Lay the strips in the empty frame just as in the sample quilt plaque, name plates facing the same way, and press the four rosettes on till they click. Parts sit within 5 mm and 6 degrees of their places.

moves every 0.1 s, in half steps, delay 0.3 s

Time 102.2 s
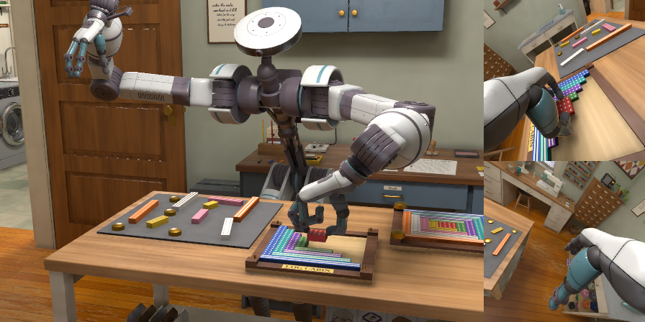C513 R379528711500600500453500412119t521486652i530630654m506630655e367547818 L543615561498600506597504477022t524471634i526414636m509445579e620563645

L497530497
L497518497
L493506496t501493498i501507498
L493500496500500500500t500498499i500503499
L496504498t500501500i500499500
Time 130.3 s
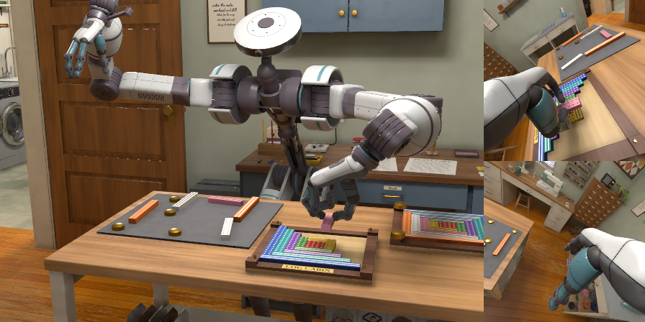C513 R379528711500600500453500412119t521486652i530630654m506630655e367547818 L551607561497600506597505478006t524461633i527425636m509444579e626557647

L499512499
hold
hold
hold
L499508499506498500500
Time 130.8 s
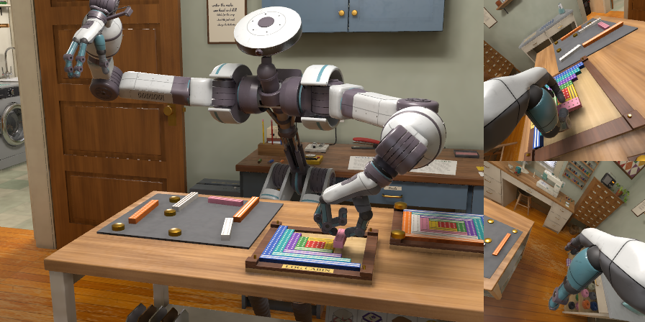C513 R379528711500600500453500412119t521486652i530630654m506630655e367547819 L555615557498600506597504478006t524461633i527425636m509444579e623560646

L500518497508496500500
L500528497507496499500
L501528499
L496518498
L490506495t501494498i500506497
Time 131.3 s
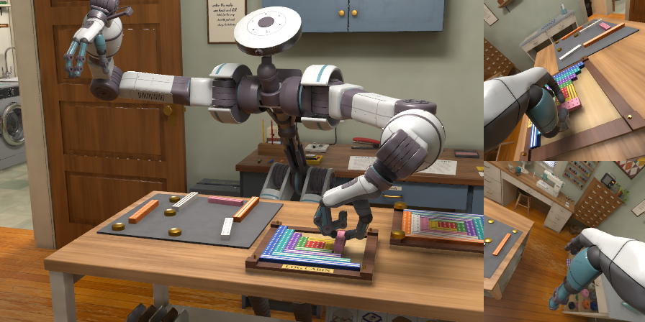C513 R379528711500600500453500412119t521486652i530630654m506630655e367547819 L555617557498600509598504480006t524461633i527425636m509444579e622561645

L492502497t500498499i500502499
L496504498t500501500i500499500
hold
Lt500501500i500498500
Lt500502500i500498500
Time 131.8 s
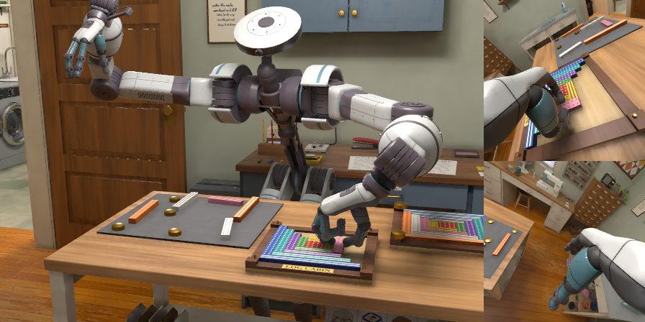C513 R379528711500600500453500412119t521486652i530630654m506630655e367547819 L554621557498599510598504480007t524462634i527426636m509444579e619563645

Lt500504500i500496500
Li500495500
Lt500501500i499495500m500501503
L501498501i499497500m500501506
L501490501
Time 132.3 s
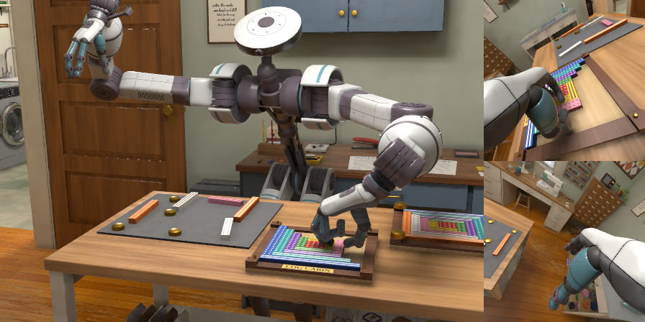C513 R379528711500600500453500412119t521486652i530630654m506630655e367547819 L554621557498599510598504480011t524465633i527422636m509444579e619564645

L499480501m500500505
L494470508500498500500i500501500m500500506
L487466521500492500500m500500506e535480514
L473464544499482501500m500500505e566478523
L460468568499474501500m500500503e587484537
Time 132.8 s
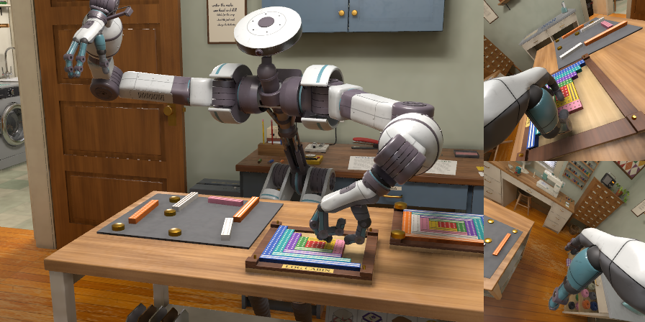C513 R379528711500600500453500412119t521486652i530630654m506630655e367547819 L554618557498599510598504481013t524465633i526419636m509445586e620563645

L451474585499470501500m500500502e591488544
L445480590497466503500e585488547
L442486593497464503500e574488543
Re501496504 L442490593500466503500m500500501e558488539
L442496593500466503500e547490533
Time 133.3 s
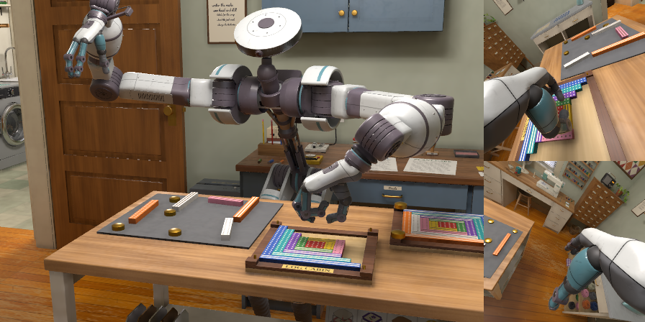C513 R379528711500600500453500412119t521486652i530630654m506630655e367547818 L544610572497600508600503501012t524465633i526419636m509445592e636558652

L440492591499464501500
L443500594499464501500
L439496593499466501500
L440500591499466501500
L440500591499466499500e490486493
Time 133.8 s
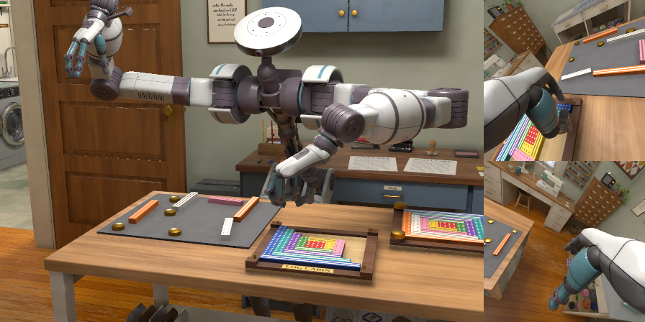C513 R379528711500600500453500412119t521486652i530630654m506630655e367547819 L529608596495600504594503533012t524465633i526420636m509445593e650555661

L442504590499466499500e478484485
L442504590499466499500e464488476
L440506591500464500500e450494467
L442508590499464499500e438494460
L441510589499466499500e421492454
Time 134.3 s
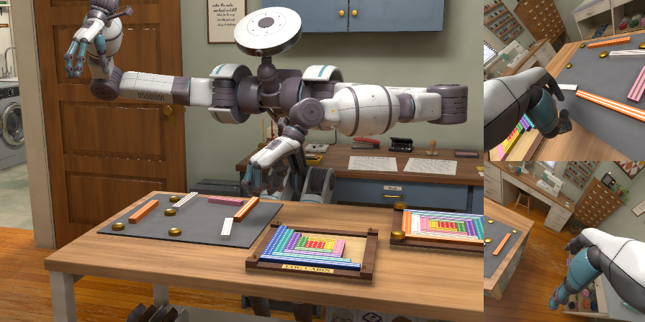C513 R379528711500600500453500412119t521486652i530630654m506630655e367547819 L513608620495600500579504561012t524465633i526420636m509445593e650552661

L441510589499466499500e404488450
L442518590500464497500e387490447
L443520586500466497500
L451528573500472497500
L460532557500478497500
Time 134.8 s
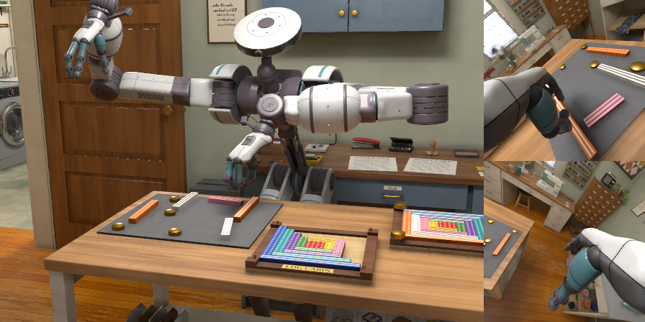C513 R379528711500600500453500412119t521486652i530630654m506630655e367547818 L497610644496600497556504583012t524465633i526420636m509445593e632550650

L476532536500486497500
L490526518500492497500e461506490
hold
L500504500
hold
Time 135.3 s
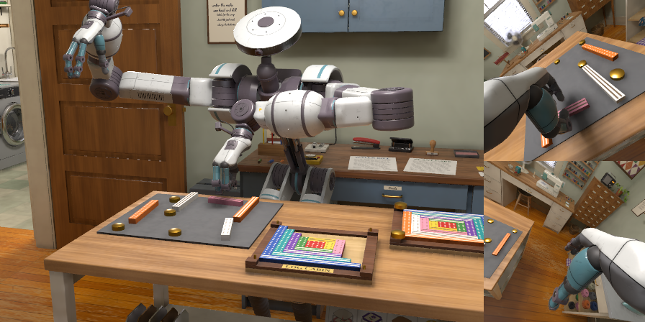C513 R379528711500600500453500412119t521486652i530630654m506630655e367546819 L487618659498600497537504593012t524465633i526420636m509445593e605552640

hold
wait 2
L500508500
L500514500
L500518500
L499516499t500499500i500502500
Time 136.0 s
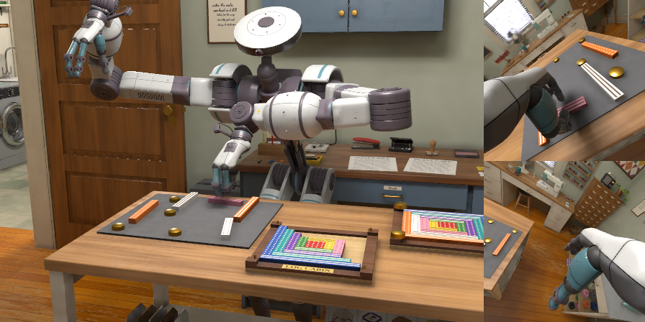C513 R379528711500600500453500412119t521486652i530630654m506630655e367546819 L487619659499600497537503593012t524465633i526420636m509445593e603552640

L500512500t500495500i500505500
L500506500i500505500
Li500505500
L500502500t500498500
Lt501500498i501503498m500500499
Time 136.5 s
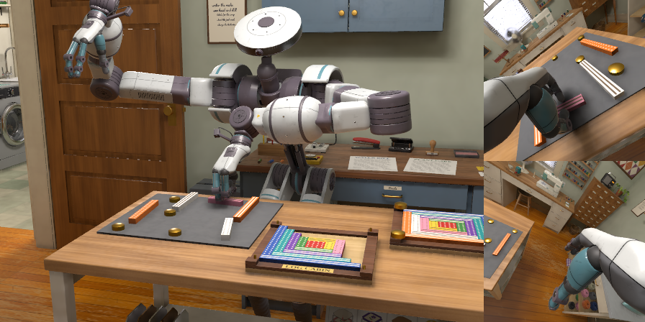C513 R379528711500600500453500412119t521486652i530630654m506630655e367546819 L486623659499600497537503593010t524464633i526421636m509445593e602555640

Lt501493496i502510495m500500496
Lt502486493i503515492
Lm500500496
L500500500m500500496
L500498500t501486494i502514493m500500496
L500494500t501487495i502513494m500500496
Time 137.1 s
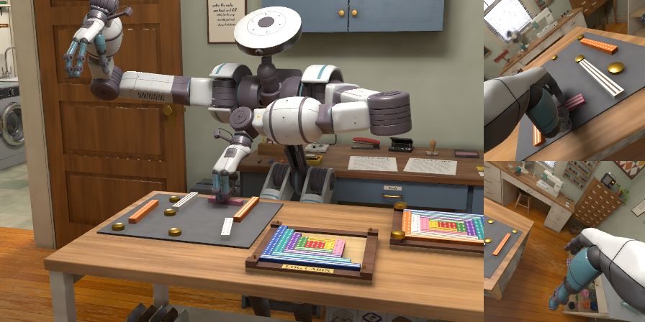C513 R379528711500600500453500412119t521486652i530630654m506630655e367546819 L487623659499600497537503593006t524462633i527425635m509445590e602555640

L500486500i502512494m500500496
L500476500t501488495m500500496
L502466496t502489495i502510495m500500496e507476502
L509460489t502490495m500500496e518472505
L522454468500498500500i502509496m500499497e545472510
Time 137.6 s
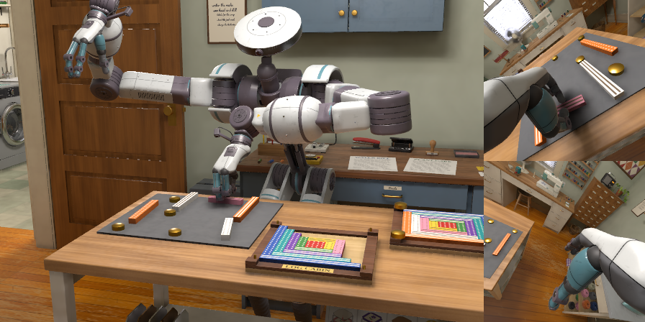C513 R379528711500600500453500412119t521486652i530630654m506630655e367546819 L487622659499600497537503593006t524462634i527426636m509445584e602554640

L538452447501496501500t501491496e564478519
L552458429501496501500i501508496e584488525
L558466418501496501500e591496530
L561474413500496503500e592498534
L561480413500496503500t501492496e582502535
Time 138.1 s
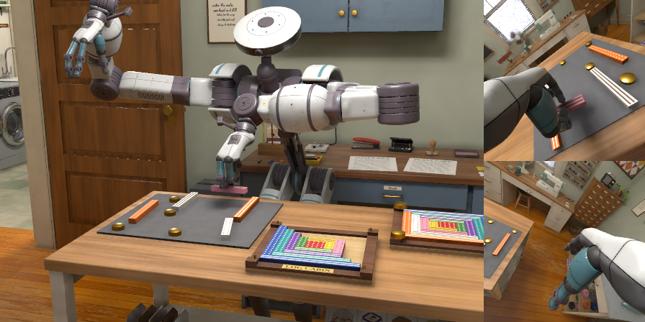C513 R379528711500600500453500412119t521486652i530630654m506630655e367546819 L491611653498600497535503594006t524462634i527426636m509444579e611548642

L562484414499496501500e577502535
L562484411499496501500
L562490411500496500500
L562494411501496501500
L562496411500494503500e550504530
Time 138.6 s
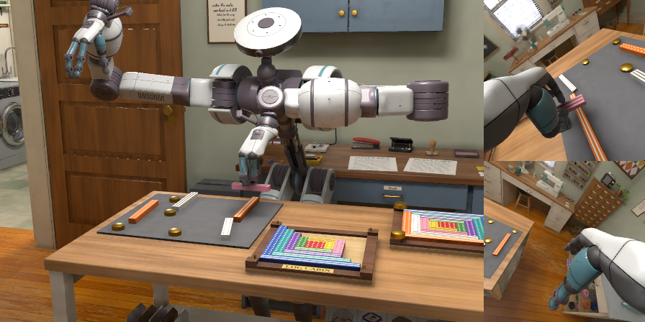C513 R379528711500600500453500412119t521486652i530630654m506630655e367547818 L507604631497600498532503595007t524462634i527426636m509444579e633548651

L564498410
L564500413499496501500
L564504413499496501500
L562508411499494501500
L562512411500494503500e518502513
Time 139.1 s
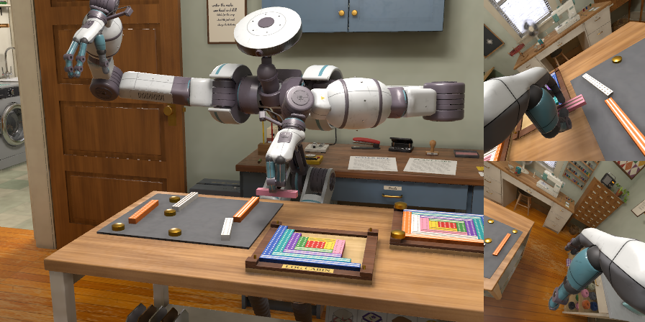C513 R379528711500600500453500412119t521486652i530630654m506630655e367547819 L524602607496600498528503596007t524462634i527426636m509444579e647550659

L561520413
L558524418499496501500
L547536434
L533542453499498501500
L516538476499498501500
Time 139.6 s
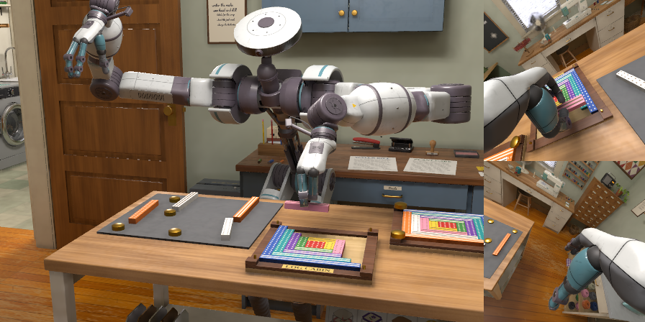C513 R379528711500600500453500412119t521486652i530630654m506630655e367547819 L541605583494600499525503597007t524462634i527426636m509444579e654552664

L506526492
L500510500
hold
hold
L500502500
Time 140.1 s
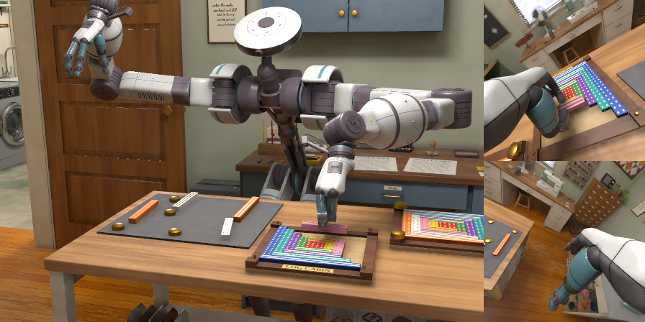C513 R379528711500600500453500412119t521486652i530630654m506630655e367547819 L549614573494600498522503597007t524462634i527426636m509444579e654555664

hold
hold
L500508500
L500518500500502497500
L501526499
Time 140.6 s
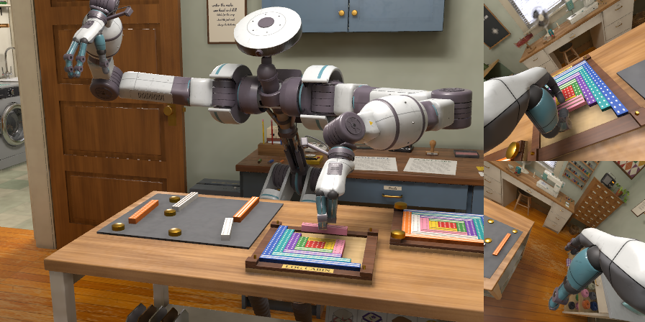C513 R379528711500600500453500412119t521486652i530630654m506630655e367547819 L549615573494600498522503597007t524462634i527426636m509444579e654556664

L500528500e500500500
L494518497
L490506495t500493497i501506497
L493502496t500498499i500502499
L499504499t500501500i500499500
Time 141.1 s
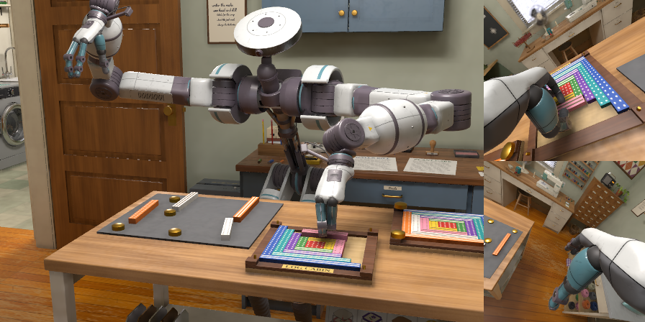C513 R379528711500600500453500412119t521486652i530630654m506630655e367546819 L549620573495600498523503597007t524462634i527426636m509444579e654556664

hold
Lt501501500i500498500
Lt500502500
Lt500504500i499496500
Li499494501
